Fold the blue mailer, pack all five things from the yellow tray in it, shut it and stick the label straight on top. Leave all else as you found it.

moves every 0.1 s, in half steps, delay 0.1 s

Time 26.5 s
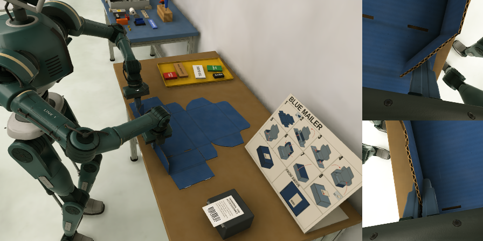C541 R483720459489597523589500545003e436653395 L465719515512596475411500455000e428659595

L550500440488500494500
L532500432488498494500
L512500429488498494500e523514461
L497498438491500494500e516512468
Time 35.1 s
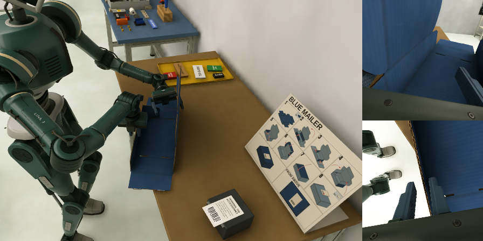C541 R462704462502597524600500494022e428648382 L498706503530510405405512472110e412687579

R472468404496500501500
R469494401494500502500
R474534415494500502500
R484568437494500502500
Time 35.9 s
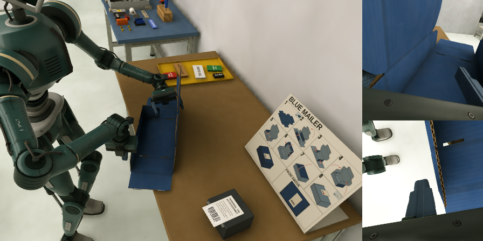C541 R458719438501598519600500494000e414650369 L498706503530510405405512472110e412687579

R581502512512500499500
R579498526513500501500
R566500546514500499500e542506536
R551500559513500498500e538508539
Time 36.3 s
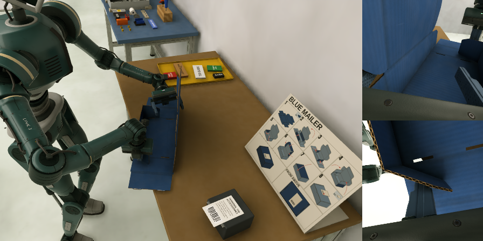C541 R472719443501596528600501495000e421651376 L498706503530510405405512472110e412687579

R528500571512500499500
R511500582513500498500
R500500564 L496528498501498484500
R500502530
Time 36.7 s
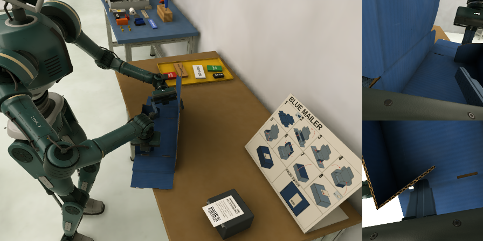C541 R476719456502594535600500495000e426654382 L498706504529510405405511472109e413687579

R501502502503500500500
hold
R500502500
hold
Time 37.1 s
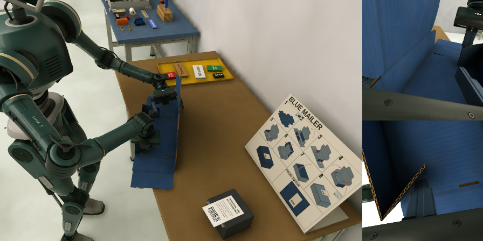C541 R476719457502593536600500495000e426654382 L498706504529510405405512472109e412687579

hold
hold
R503504500
hold
hold
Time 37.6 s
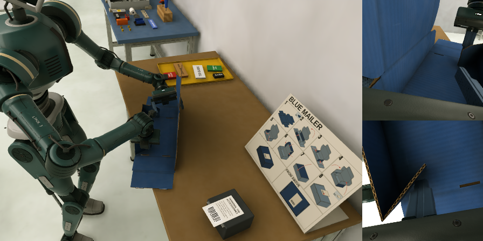C541 R476719457502593536600500495000e426654382 L498706504529510405405512472109e412687579

hold
R488502521503500500500
R474502542507500500500
R468502544510500500500
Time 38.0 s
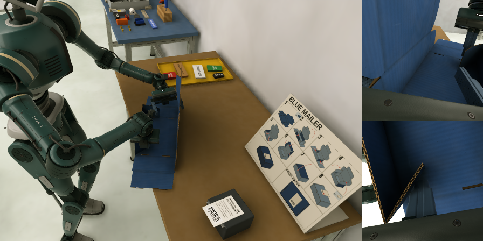C541 R473719461502593538600500495000e426655383 L498706504530510405405512472109e412687579

R473502530
R477502517506500501500
R483502510
R489502506503500500500
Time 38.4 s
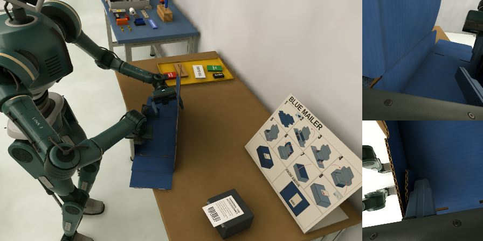C541 R468719465502591542600500494000e424657382 L498706503529510405405512472109e413687579

R500498503
R517474493
R535448479
R539430472
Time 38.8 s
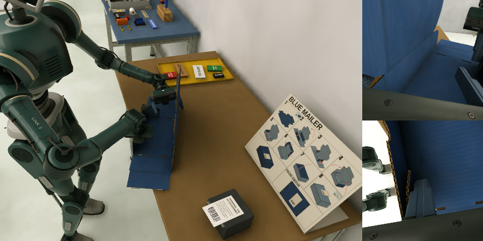C541 R471714463503591542600500494000e425654381 L498706503529510405405512472109e413687579

R533430468
R534450452506504498500
R543480434513510498500
R550506416518514497500
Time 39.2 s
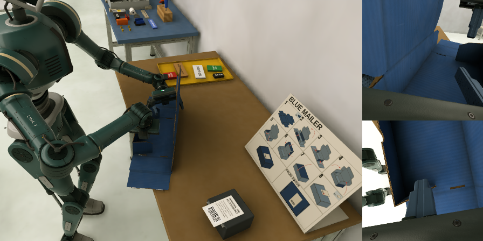C541 R478703453505589546600499491000e422650376 L498706503529510405405512472109e412687579

R554516408520516497500
R556522404520516497500
R560522406521516495500
R570528416521518495500
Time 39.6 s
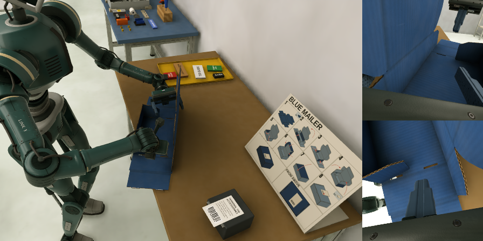C541 R489707434513581557598498480000e415652371 L498706503529510405405512472109e412687579

R581534435521518495500
R592540467521518495500
R593544501521516495500
R567538540519514496500
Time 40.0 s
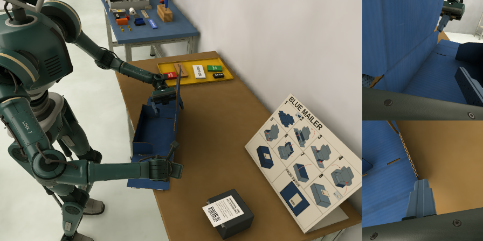C541 R507714425524570567595499467000e422658381 L498706503529510405405512472109e412687579

R532528563515514497500
R510516554509510498500
R504508532504506499500
hold
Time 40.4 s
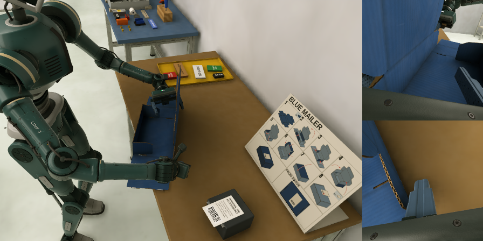C541 R511718435530564570592500461000e423663385 L498706503529510405405512472109e412687579

R501504504
hold
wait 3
R506502501
hold
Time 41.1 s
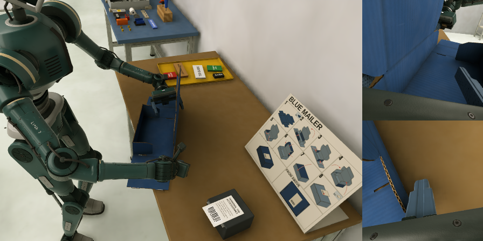C541 R510718435530564570592500460000e423663386 L498706503529510405405512472109e412687579

hold
hold
R469504498 L497530500
R437504499497500500500
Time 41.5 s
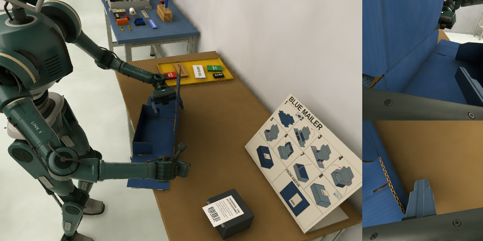C541 R509718436530564570592500461000e422663384 L498706503529510405405512472110e412687579

R422506508478498501500
R427504526458498501500
R440502547453502500500
R455502560460512500500
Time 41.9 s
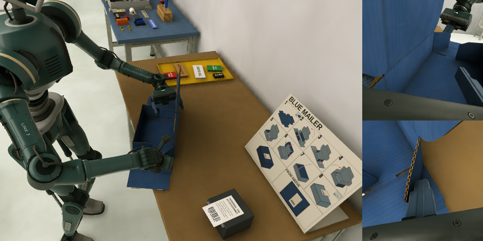C541 R494718440531579553592490462000e415656374 L498706503530510405405512472110e412687579

R476504572479530495500
R497502577500548490500
R518502571512552489500
R535500561513546491500
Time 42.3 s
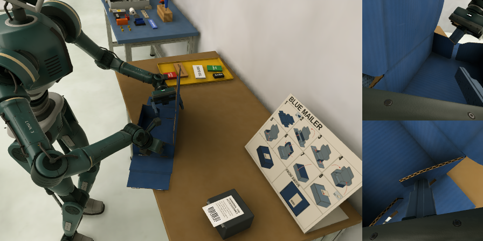C541 R491718455547579538577483439000e418660379 L498706503530510405405512472109e412687579

R542500544508530494500
R540500528
R535502517
R527502510
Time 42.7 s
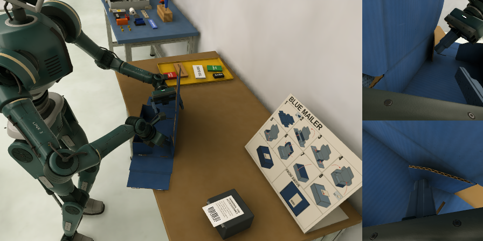C541 R499718462554577534568483428000e422665387 L498706503530510405405512472110e412687579

R516502505
R506500501
R478486491
R452468478
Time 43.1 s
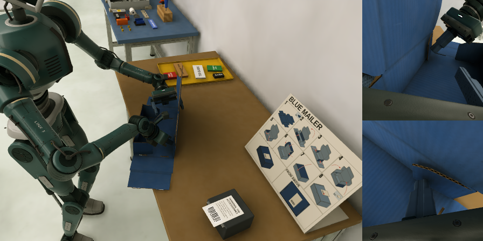C541 R498717462554577534568484429000e422665386 L498706503530510405405512472110e412687579

R441454471
R445446473500502500500e470470450
R452446468504504502500
R461456457508508507500
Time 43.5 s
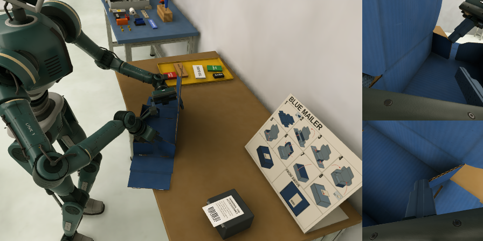C541 R486705456555576534567484427000e415659376 L498706503530510405405512471110e412687579

R475482429518520514500
R489506404531532522540
R495518389537538527540
R497520388539540526540
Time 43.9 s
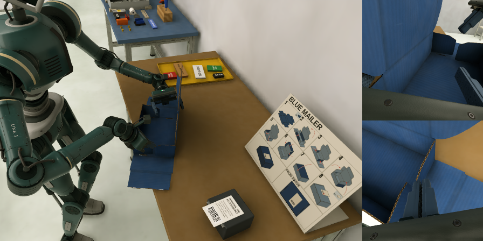C541 R482704435552577539548511413016e402653365 L498706503530510405405512471110e412687579

R494528390539540526540
R490538396539540526540
R486548401537540527536
R484556405537540527500
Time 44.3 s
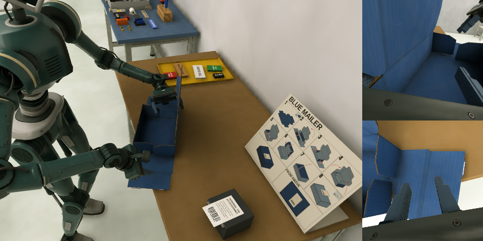C541 R479711416550575544521539410047e390647358 L498706503530510405405512471110e412687579

R485560409534536522500
R488566412529532519500
R494580438517518513500
R505592469506506505500e514546519
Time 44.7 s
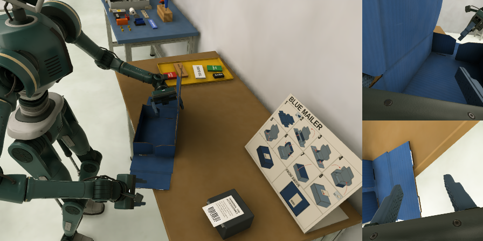C541 R477725399550572548496557418065e386649358 L498706503530510405405512471110e412687579

R507590500
R508574514
R506546515
R506518508
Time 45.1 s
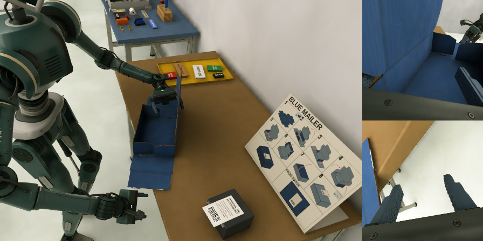C541 R478740400550572548496558418065e389659363 L498706503530510405405512471110e412687579

hold
hold
R502502499
hold
R502498503
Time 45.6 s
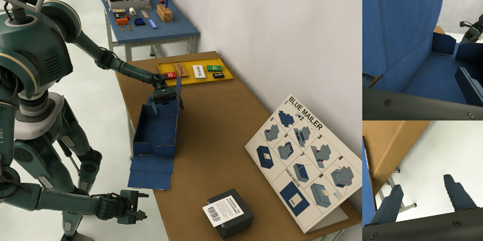C541 R478740400550572548496557418065e390659363 L498706503530510405405512471110e412687579

R507478520496500501500
R512452536491500502500
R513430535491500502500
R514418532491500502500
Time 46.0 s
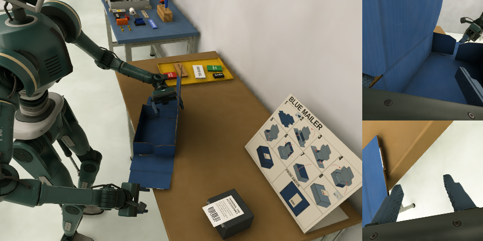C541 R479729405550575544495553415065e391651360 L498706503530510405405512471110e412687579

R514416539491500502500
R514418542488500501500
R513422548488500501500
R516428555491500502500
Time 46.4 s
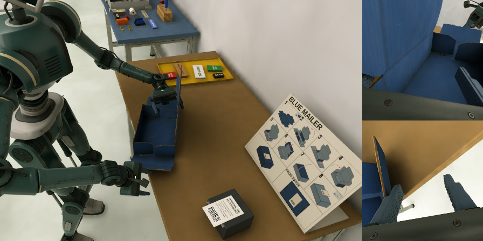C541 R481714412550578539495547412065e393645358 L498706503530510405405512471110e412687579

R516436565491500502500
R515446571491498502500
R517454577490498500500
R517460580488500501500
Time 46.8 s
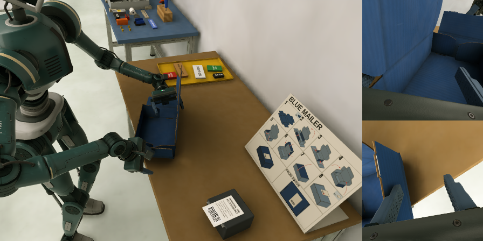C541 R484700429549581533496540409065e400646361 L498706503530510405405512471110e412687579

R515472578484500502500
R516484573477500502500
R516494565470500503500
R517504557464500502500
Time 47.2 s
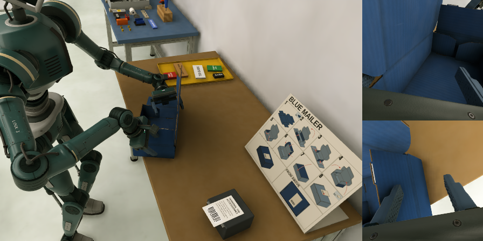C541 R486697442548585521495526404065e415650371 L498706503530510405405512471110e412687579

R517516550461500501500
R516528545464500502500e571508572
R515544534474500502500
R515554521 L496526498
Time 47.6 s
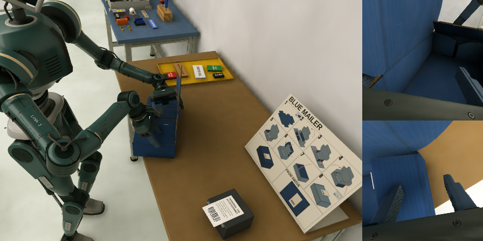C541 R489701451547588499495502400065e429653385 L498706503530510405405512471110e412687579

R514564502496502501500 L496516498
R514564489498502501475 L496504498
R513558483 L497494500
R508546484 L497484500
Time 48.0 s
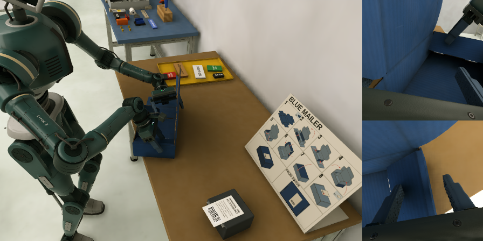C541 R492712451547588498495500400054e429657387 L498705503530510405405514472110e412687580

R502534489 L498482501
R499526496 L501484502
R500520500
R500514500
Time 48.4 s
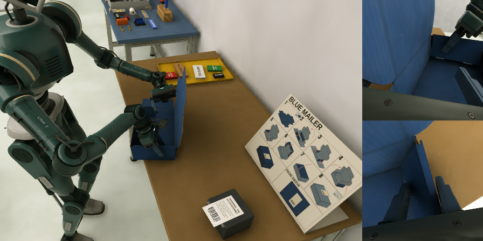C541 R492717450547588497494500400040e428659388 L498702503531509405406517471110e411687581

R500508500
hold
R500504500
R500504500500500500490
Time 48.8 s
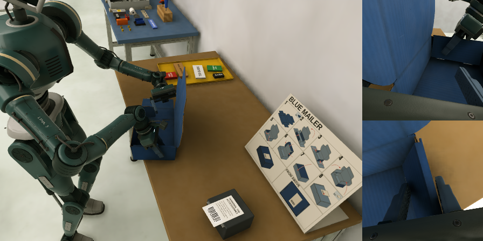C541 R492718450547588497495500400040e428659388 L498702503531509405406518471110e411687580

R500504500500500500490
R500502500500500500490
R501502502500500500490
R500502500500500500490
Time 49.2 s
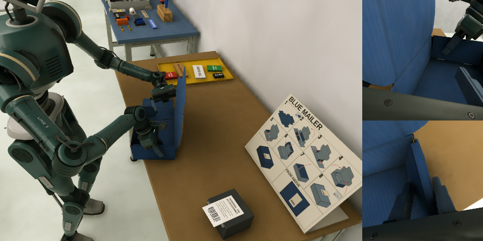C541 R492718449547588498495500400023e428659387 L498702503531509405406518471110e411687580

R501502502500500500490
R500502500498500501490
R501500502497500500492
R500500500497502500492
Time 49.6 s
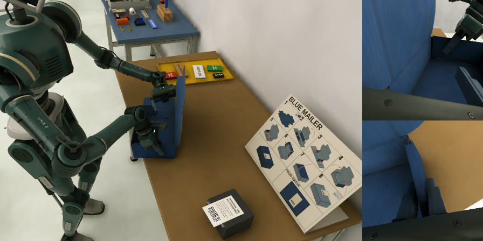C541 R492718450547588499496501400013e427659387 L498702503531509405406518471110e411687580

R502502499498502501493
R502502499498502501494
R502502499497504500495
R502500499497504500495
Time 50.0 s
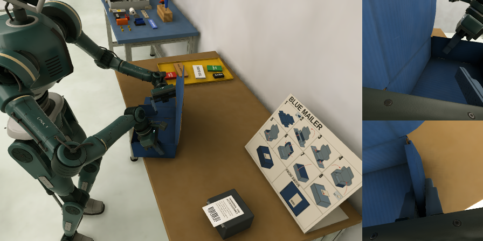C541 R492718450547588499496501400009e427659387 L498702503531509405406518471110e411687580

R502500499498504501495
hold
hold
R502510499498504501508
R502518499
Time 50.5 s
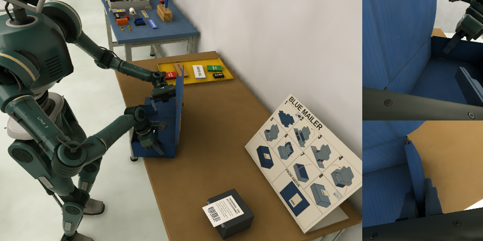C541 R492718450547588499496501400009e428659387 L498702503531509405406518471110e411687580

R500528500
R499536498498502501508
R499540498
R499542498
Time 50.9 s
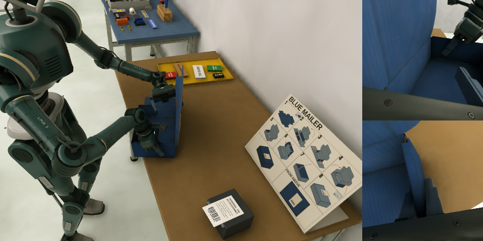C541 R492721450546589499495501400010e427660388 L497702503531508405406518471110e411687580

R499548498
R500552497
R500552497
hold
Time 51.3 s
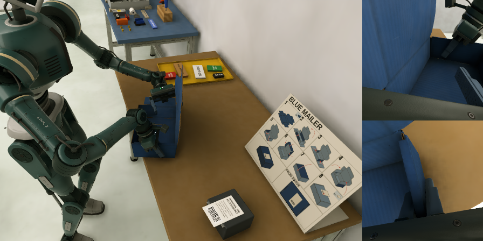C541 R491722450543590499496501400010e428661389 L497702503531508405406518471110e411687580

hold
hold
R503536498497502490507 L491496542
R504526499 L480492587504500502460
